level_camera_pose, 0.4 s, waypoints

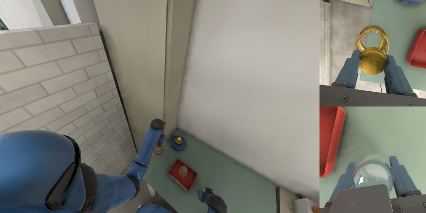R 280 882 141, 8 94 33, 97 -1 -23, 57. L -10 731 407, 2 100 5, 80 1 -59, 42. Base. Camera 927, 0 68 74, 100 0 0
R570720285508594533597499477057 L498683352502600505580501441042 B500500500

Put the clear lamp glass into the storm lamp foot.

R562693312505594534599500486052 L498683352502600505580501441033
